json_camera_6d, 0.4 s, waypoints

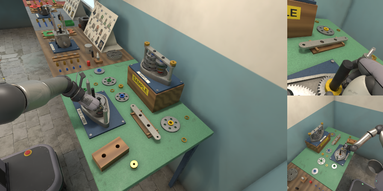R -206 58 764, 13 41 90, 85 43 -32, 13, tips 14 21 91, 14 57 92, 5 38 52, -9 37 47. Base. Camera 636, 10 -74 -67
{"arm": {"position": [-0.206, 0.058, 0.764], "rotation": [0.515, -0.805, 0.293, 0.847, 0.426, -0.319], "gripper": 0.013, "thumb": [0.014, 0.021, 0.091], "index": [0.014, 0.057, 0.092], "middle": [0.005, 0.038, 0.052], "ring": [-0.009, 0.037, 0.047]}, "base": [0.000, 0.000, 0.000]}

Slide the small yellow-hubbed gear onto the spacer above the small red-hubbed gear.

{"arm": {"position": [-0.206, 0.058, 0.764], "rotation": [0.516, -0.805, 0.293, 0.846, 0.427, -0.319], "gripper": 0.024, "thumb": [0.013, 0.012, 0.091], "index": [0.013, 0.067, 0.091], "middle": [0.005, 0.037, 0.054], "ring": [-0.009, 0.036, 0.049]}, "base": [0.000, 0.000, 0.000]}
